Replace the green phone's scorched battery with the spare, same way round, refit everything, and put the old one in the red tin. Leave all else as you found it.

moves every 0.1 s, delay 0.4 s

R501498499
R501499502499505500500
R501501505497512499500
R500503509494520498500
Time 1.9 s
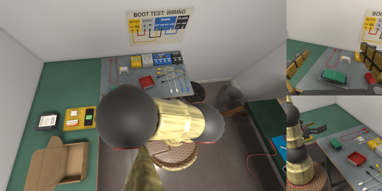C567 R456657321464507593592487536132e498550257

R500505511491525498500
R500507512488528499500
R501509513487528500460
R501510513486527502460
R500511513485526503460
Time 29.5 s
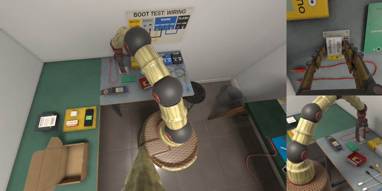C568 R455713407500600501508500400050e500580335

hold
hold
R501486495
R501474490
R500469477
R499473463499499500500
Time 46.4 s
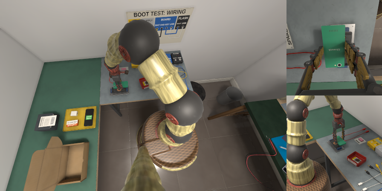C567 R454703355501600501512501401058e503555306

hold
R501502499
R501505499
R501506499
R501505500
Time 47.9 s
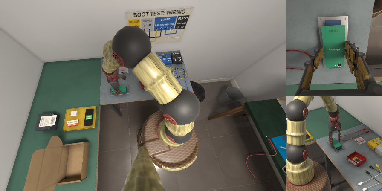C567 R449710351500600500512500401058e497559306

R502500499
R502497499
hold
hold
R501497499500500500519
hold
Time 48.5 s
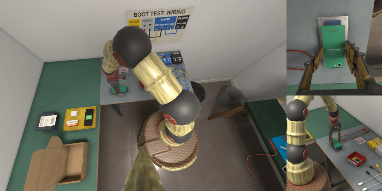C567 R450709350500600500512500401058e497558305

Re496498504
hold
hold
R502498499
hold
hold
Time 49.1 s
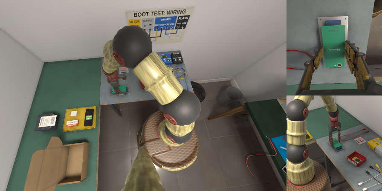C567 R450709350500600500512500401059e498558305

R501493499
R502482499
R504470497503500503540
R508462493507500507540
R512461489510500510540
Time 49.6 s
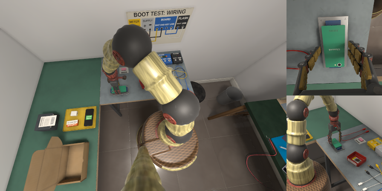C567 R450709350500600500512500401078e498557305

R514468487511500512540
R514475487512500513540
R513480488512500513540
R513482488512500513540
R514482488512500513540
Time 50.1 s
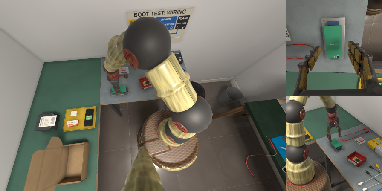C567 R453694347491599509511510401078e510546293

R514482487512500513540e528493475
R515482487512500513539e525494476
R513481488511500511500e523496478
R510479491509500509500
R506483494505500506500
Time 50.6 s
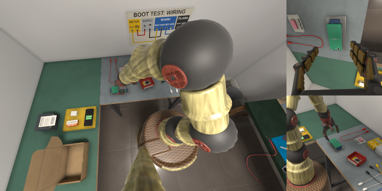C567 R459683341467589531506535406093e528538276

R503492497
R501498500500500500500
hold
hold
hold
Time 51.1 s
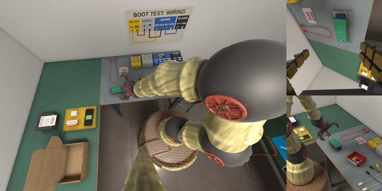C567 R464674336452575546497551414131e540535265

hold
hold
hold
hold
hold
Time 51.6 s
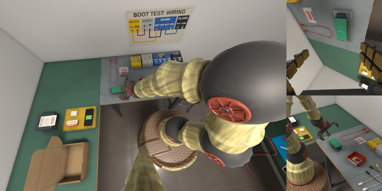C567 R465674336452574546497551414132e540535264

hold
hold
hold
hold
hold
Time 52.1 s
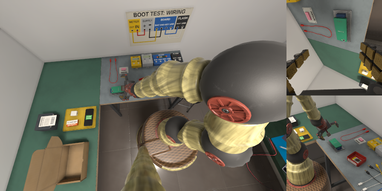C567 R465674336452574546497551414132e540535264

hold
hold
hold
hold
hold
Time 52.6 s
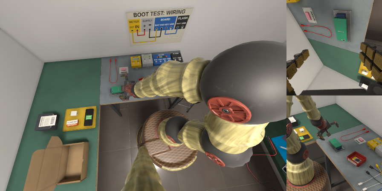C567 R465674336452574546497551414132e540535265

done
